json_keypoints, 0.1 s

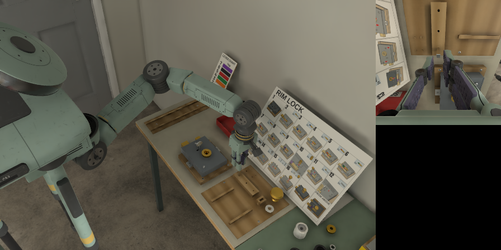R 662 -312 92, -1 -1 -100, -99 10 1, 18. Base. Camera 21 -814 1106, 43 55 -72, 77 -63 -1
{"arm": {"points": [662.5, -311.9, 211.6, 681.0, -314.4, 91.5, 642.7, -310.5, 91.7]}, "base": [0.0, 0.0, 0.000]}

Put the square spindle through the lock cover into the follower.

{"arm": {"points": [662.5, -311.9, 197.7, 681.0, -314.4, 77.6, 642.8, -310.5, 77.8]}, "base": [0.1, 0.0, 0.000]}
